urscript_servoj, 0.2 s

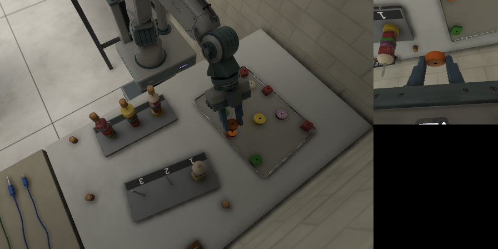R joints 17 15 25 92 -22 40 25, 667 16 176, 60 -7 -80, 12 99 0, 34. Torso joints 351. Base. Camera 804 -213 712, -35 20 -92, 51 86 -1
servoj([0.2897, 0.2625, 0.4412, 1.5976, -0.3798, 0.7015, 0.4392])
rq_move(175)
set_torso([0.351])
set_base([0.000, 0.000, 0.0000])

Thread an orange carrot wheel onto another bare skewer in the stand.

servoj([0.3785, 0.2773, 0.4415, 1.5376, -0.3041, 0.7295, 0.3061])
rq_move(181)
set_base([0.000, 0.000, -0.0001])
